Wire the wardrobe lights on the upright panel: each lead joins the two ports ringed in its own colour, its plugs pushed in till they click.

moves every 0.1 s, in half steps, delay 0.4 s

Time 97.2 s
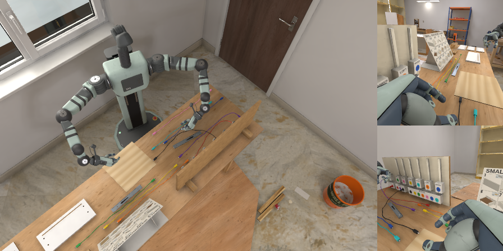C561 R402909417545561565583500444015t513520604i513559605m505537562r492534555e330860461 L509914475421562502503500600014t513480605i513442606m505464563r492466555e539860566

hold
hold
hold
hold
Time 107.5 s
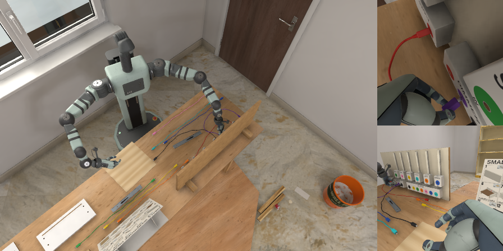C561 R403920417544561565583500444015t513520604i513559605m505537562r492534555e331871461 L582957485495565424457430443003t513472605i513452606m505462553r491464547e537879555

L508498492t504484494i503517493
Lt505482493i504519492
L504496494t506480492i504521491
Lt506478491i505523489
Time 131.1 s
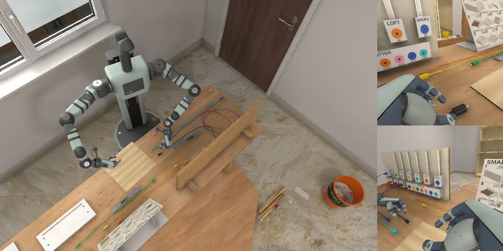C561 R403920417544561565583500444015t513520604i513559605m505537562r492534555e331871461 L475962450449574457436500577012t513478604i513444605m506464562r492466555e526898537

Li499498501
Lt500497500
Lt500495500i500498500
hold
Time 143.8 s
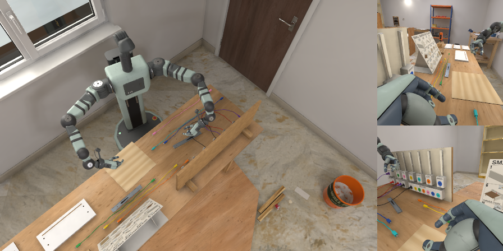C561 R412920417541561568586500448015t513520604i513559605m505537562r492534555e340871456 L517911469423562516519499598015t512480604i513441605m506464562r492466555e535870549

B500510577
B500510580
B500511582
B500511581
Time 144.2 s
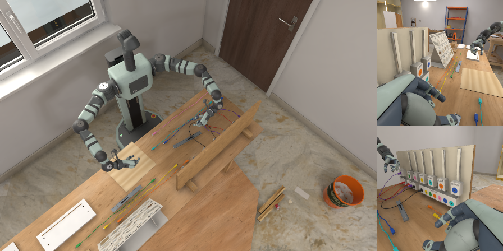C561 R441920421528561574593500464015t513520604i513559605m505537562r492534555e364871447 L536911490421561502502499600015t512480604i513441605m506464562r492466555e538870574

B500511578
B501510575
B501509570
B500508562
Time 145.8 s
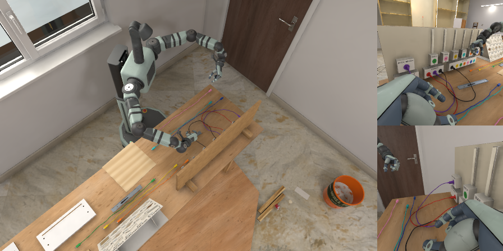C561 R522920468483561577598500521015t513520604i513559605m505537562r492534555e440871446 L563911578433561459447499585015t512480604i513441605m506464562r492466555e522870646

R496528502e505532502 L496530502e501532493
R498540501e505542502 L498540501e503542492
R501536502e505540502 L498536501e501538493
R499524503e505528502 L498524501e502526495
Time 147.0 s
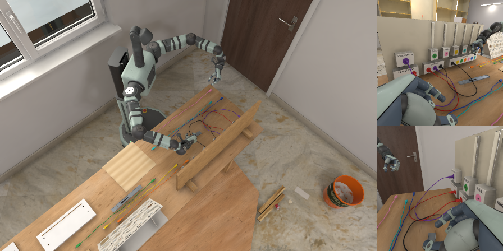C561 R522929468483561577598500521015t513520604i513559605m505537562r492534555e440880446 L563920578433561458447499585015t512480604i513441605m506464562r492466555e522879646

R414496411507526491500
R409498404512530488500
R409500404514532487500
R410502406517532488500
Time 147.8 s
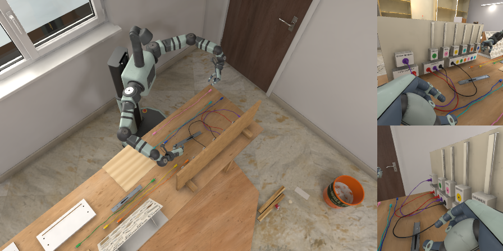C561 R498929441512555583599491492015t513520604i513559605m505537562r492534555e411885445 L563920577433561459447499585015t512480604i513441605m506464562r492466555e522879646

R415520413500536511500
R415528414494538518500
R418536415488538523500
R423550422482538525500
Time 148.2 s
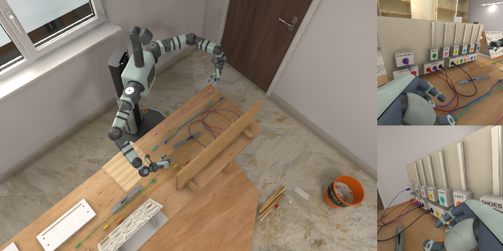C561 R480930421535546582594489467015t513520604i513559605m505537562r492534555e399888447 L563920578433561458447499585015t512480604i513441605m506464562r492466555e522879646

R431562430481536526500
R446572445479532522500
R461572460480526519500
R477560477485518515500
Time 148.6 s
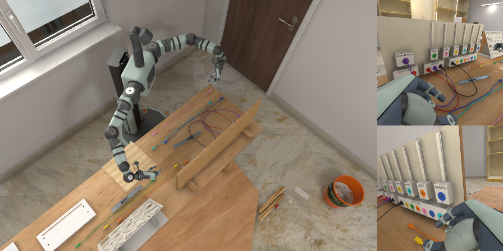C561 R463937402549555567582498442015t513520604i513559605m505537562r492534555e395888449 L563920578433561459447499585015t512480604i513441605m506464562r492466555e522879646

R487542490489510511500
R495520498495504504500
R498506501498502501500
hold
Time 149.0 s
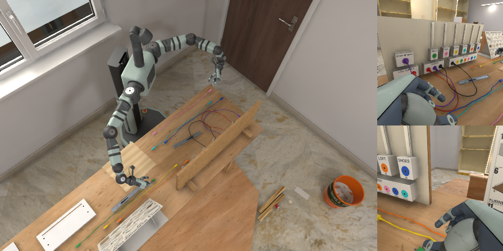C561 R452953391551571548568500427015t513520604i513559605m505537562r492534555e394890449 L563920577433561459447499585015t512480604i513441605m506464562r492466555e522879646

hold
hold
hold
R500494504
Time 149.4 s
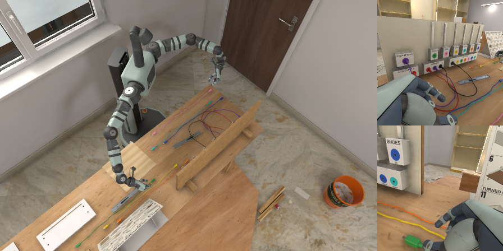C561 R451958389550574544565500424015t513520604i513559605m505537562r492534555e394891449 L563920577433561459447499585015t512480604i513441605m506464562r492466555e522879646

hold
hold
R500496504
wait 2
R510516518500496500500
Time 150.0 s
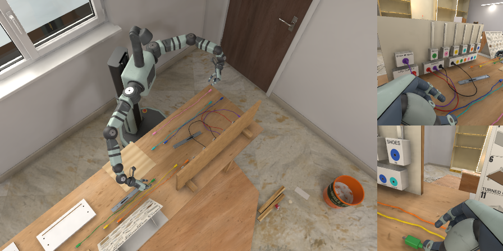C561 R451957389550574544565500424015t513520604i513559605m505537562r492534555e394891450 L563920578433561459447499585015t512480604i513441605m506464562r492466555e522879646

R522534532500494500500t500504499i500495499
R524538531500494500500t500501500i500499500
R516536522500496500500t500501500i500498500
R507526512500496500500t501506499i501494499m500500499r500500499
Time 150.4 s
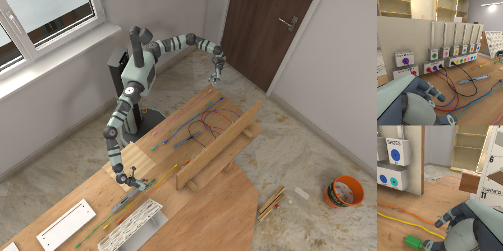C561 R452957390550574544566500424015t513520604i513559605m505537562r492534555e394891450 L563920578433561459447499585015t512480604i513441605m506464562r492466555e522879646

R503518507t500501500i500498500m500500501r500500501
R501508506t500503500i500496500
Rt499501501m500500501r500500501
Ri500497501
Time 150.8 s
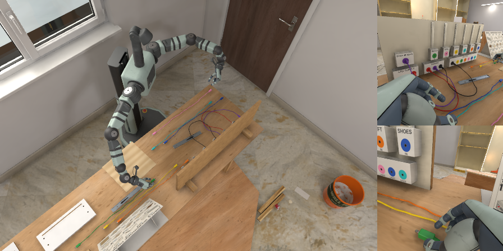C561 R456966395549574546569501427012t513522604i513557605m505537562r492534555e396895449 L563920578433561459447499585015t512480604i513441605m506464562r492466555e522879645

R500502504500500500500t499502500i500496500
Rt499504500i500495500
R497502503i500494500
Ri501494500
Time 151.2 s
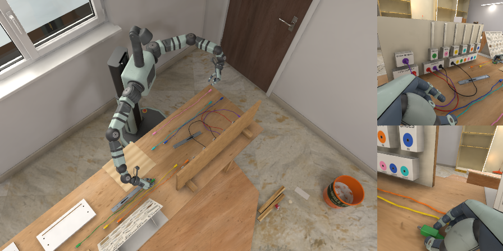C561 R456967395548574547569500428006t514526604i513553605m505537563r492534556e397896449 L563920578433561458447499585015t512480604i513441605m506464562r492466555e522879646

R495500504t499504499i501494498m500500499r500500499
R496490506t500511496i502489495m500500497r500500498
R499476509t501517494i503483492r500500497
R505464511t501514495i502487494m500500497
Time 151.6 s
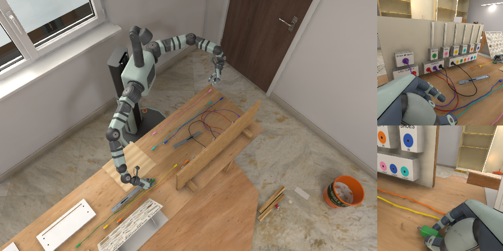C561 R457967395548574546569500428003t514527605i513549606m505537563r492534556e397896449 L563920578433561458447499585015t512480604i513441605m506464562r492466555e522879645

R510458513t501508497i501492497m500500497r500500498
R510454513t501507498i501494498r500500498
R522446521t501506498m500500497r500500498
R543430538r500500498e466482517
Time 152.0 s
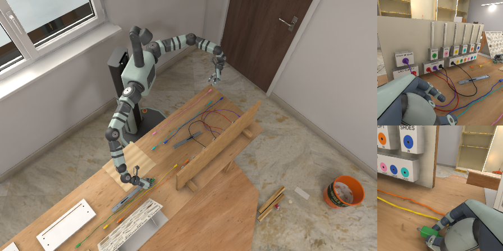C561 R457965396548574547569500428002t513528604i514547605m505537560r492534554e395892449 L563920577433561459447499585015t512480604i513441605m506464562r492466555e522879646

R565422555m500500497r500500498
R580426564t500508498i501493497r500500498
R588440569t501510497i502491496m500500498r500501498
R593450569t501511497i502489496m500501498r500501498
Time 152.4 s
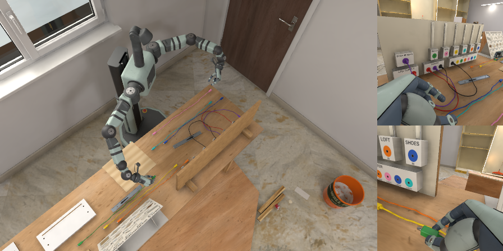C561 R461955399548574547569501428002t513527604i513548605m505537557r492534551e389887451 L563920577433561459447499585015t512480604i513441605m506464562r492466555e522879646

R594458573504504498500t501509497i501491497
R593466575513512499500t501508498i501493498r500501499
R592472578522522501500t501506498i501494498m500500499r500501499
R589478581529528501500t501508498i501492497
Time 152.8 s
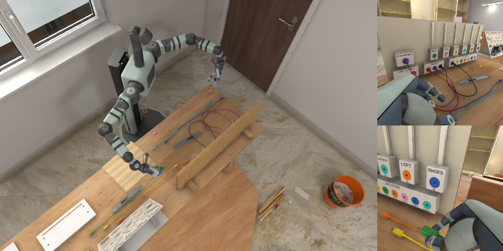C561 R478941412548575546569500428002t513527604i514548605m506537554r492534549e387885452 L563920578433561458447499585015t512480604i513441605m506464562r492466555e522879645

R586480585531532502500t501510497i501490496r500501499
R585484586536536502500t502512496i502488495
R586486585536538502500t501507498i501494498
R585492581538538501500i501493498
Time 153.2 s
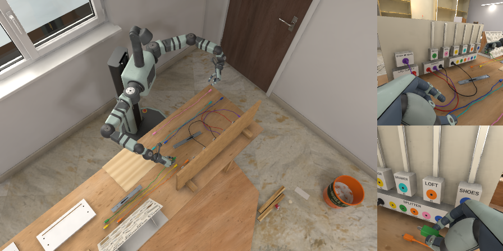C561 R498935428553570549561509421003t513527604i514548605m506538553r491535548e394886449 L563920578433561459447499585015t512480604i513441605m506464562r492466555e522879646

R584492579538540501500i501494498
R581494578538540501500m500500501
R578496575538540501500
R575498572538540503500e617492513
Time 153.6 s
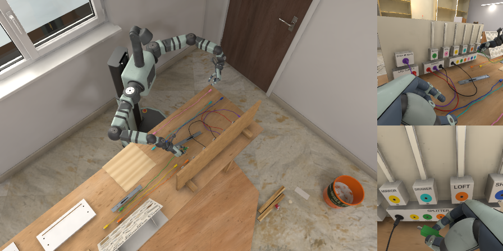C561 R517932445565558549539530413003t514527604i513548605m506538553r491536547e410884445 L563920578433561459447499585015t512480604i513441605m506464562r492466555e522879646

R571498570538540503500
R569502569539540501500
R568502567539540501500
R566502563538540503500
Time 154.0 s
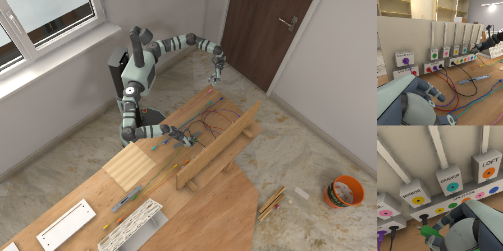C561 R534931460577547543514554417003t514528604i513548605m506538553r491536547e433881445 L564920578433561458447499585015t512480604i513441605m506464562r492466555e522879646

R566502559538540503500
R564504553538540501500
R564506549538540501500
R563508540538540501500
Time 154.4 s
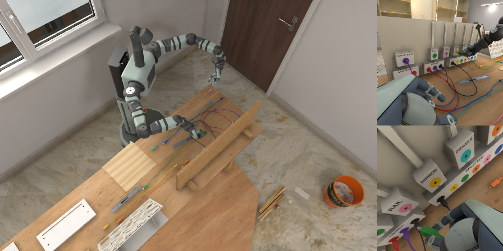C561 R550931474588537531492575434003t514528604i513548605m506538553r491536547e455880452 L564920578433561458447499585015t512480604i513441605m506464562r492466555e522879646

R561508530538538501500e562520558
R555508518536536502500
R546508506527528502500
R533504495513514499500
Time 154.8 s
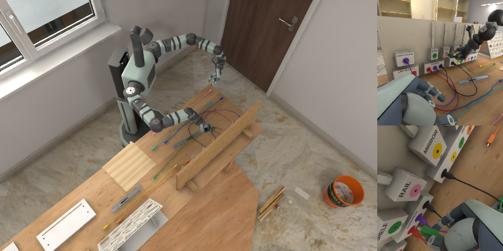C561 R564932484594533514475589461003t514528604i513548605m506538553r491536547e472881463 L564920578433561458447499585015t512480604i513441605m506464562r492466555e522879646

R518504490
hold
hold
hold
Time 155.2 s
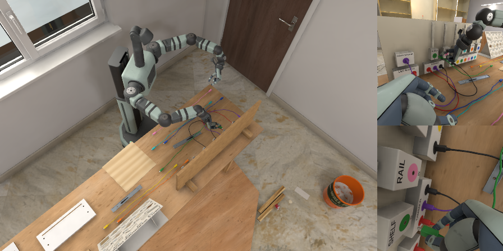C561 R576935487595532499468594488003t514528604i513548605m506538553r491536547e480883472 L564920578433561458447499585015t512480604i513441605m506464562r492466555e522879646

hold
hold
hold
R497500497
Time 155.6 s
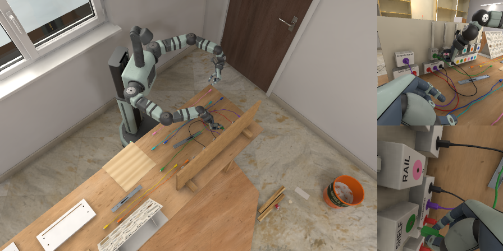C561 R578935486595532499468594489003t514528604i513548605m506538553r491536547e481883473 L564920578433561458447499585015t512480604i513441605m506464562r492466555e522879646

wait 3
R499502494500502500500
R503504488499504498500
R505504487
R503500492
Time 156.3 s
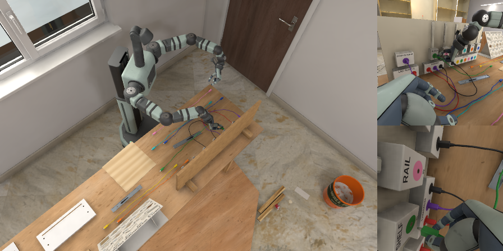C561 R578935485595532499468594489003t514528604i513548605m506538553r491536547e480883473 L564920578433561458447499585015t512480604i513441605m506464562r492466555e522879646

R502498495500500500500
R502496495
hold
R498498501
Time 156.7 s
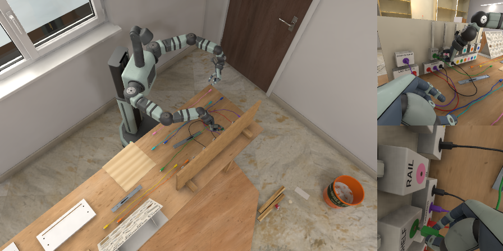C561 R579936483595531497469594489003t514528604i513548605m506538553r491536547e481884473 L564920578433561458447499585015t512480604i513441605m506464562r492466555e522879646

hold
hold
hold
R499498498499500498500t502508498i501492498r500500501
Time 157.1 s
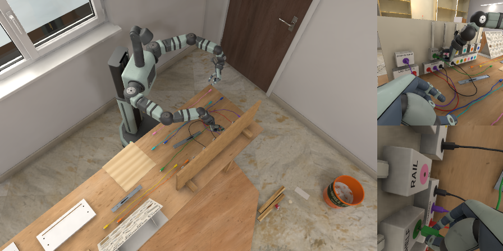C561 R580936483595531497469594489003t514528604i513548605m506538553r491536547e481884474 L564920578433561458447499585015t512480604i513441605m506464562r492466555e522879646

R501500497497498497500t502509497i501491497
R502500495m500500499
R503498492t502510497i502489496
R505498491t502512496i502486495r500500499
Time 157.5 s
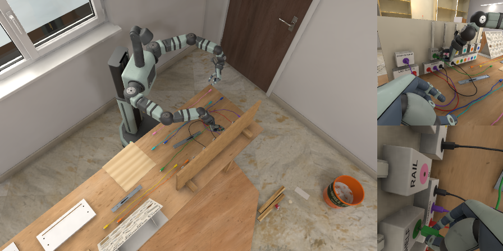C561 R580936483595531497469594488003t514528604i513549605m506538553r491536547e481884474 L564920578433561458447499585015t512480604i513441605m506464562r492466555e522879646

R506498489t503514495i503484494
Rt503516494i503482492
Rt504518493i504481491
Rt504520492i503478489
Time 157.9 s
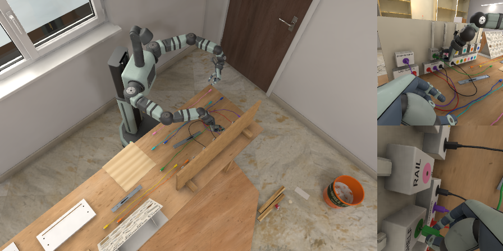C561 R581936482595530498470594487002t514528604i513548605m506538553r491536548e482884474 L563920578433561458447500585015t512480604i513441605m506464562r492466555e522879646

Ri500478489
Ri504479490
Rt505524490i505476488
R502498490t506528487i506472485
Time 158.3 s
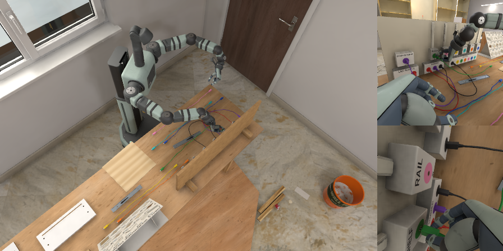C561 R581936482595531498469594487001t513529604i514548605m506538553r491536547e482884474 L564920578433561458447500585015t512480604i513441605m506464562r492466555e522879646

R503498488t506528486i506472484
R507498486t506528486
R508498483i506471483
R510496483
R510496483
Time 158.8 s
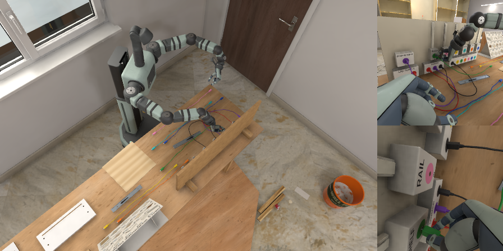C561 R581936482595531499470594487001t513530604i513548605m506538553r491536547e482884475 L563920578433561458447500585015t512480604i513441605m506464562r492466555e522879646

R508494488
hold
hold
R503496492t506520492i505476489
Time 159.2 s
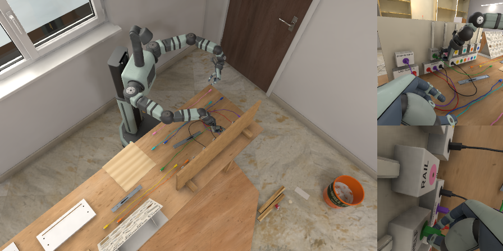C561 R582936480595531499469594487000t512531603i513549605m506538553r491536547e482884475 L563920578433561458447500585015t512480604i513441605m506464562r492466555e522879646

R501498497t502507498i501491497
R500498500t500499500i500501500
R496498502
R488492498t500499500
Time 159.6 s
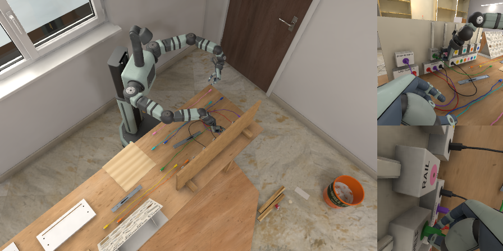C561 R582936481595531499469594487000t512531603i513549606m506538553r491536547e482884475 L563920578433561458447500585015t512480604i513441605m506464562r492466555e522879646

R475484493t500499500i500500499
R454476483496496500500t500497500i500502500
R433474470489488500500t501493500i500505499m500499502r500499502
R414476452478476499500t501492501i500507500m500500504r500499504
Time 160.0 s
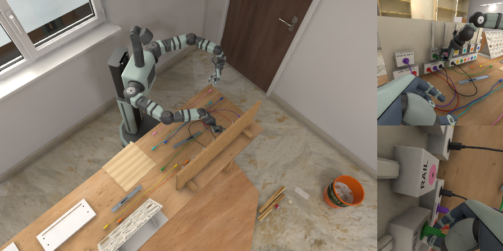C561 R581936481595530498470594487003t511529603i513552606m506538553r491536547e482884474 L564920578433561458447499585015t512480604i513441605m506464562r492466555e522879646

R402482438467466499500i500505500m500499507r500499504
R396488429461460499500m500499506r500499505
R398492429459458500500m500499506r500499504e392500435
R400498430459460500500m500500502r500499504e388506448
